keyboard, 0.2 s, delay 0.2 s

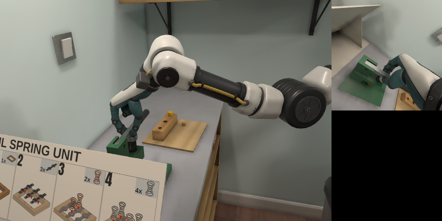R -109 321 577, -1 100 0, -96 -1 29, 7, tips 15 35 124, 23 57 125, 7 57 125, -10 43 56, -22 42 51. Base. Camera 518, -2 42 91, 100 4 0

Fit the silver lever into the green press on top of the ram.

> z2 thumb -1 -13 3 index 1 6 1 middle 1 7 2
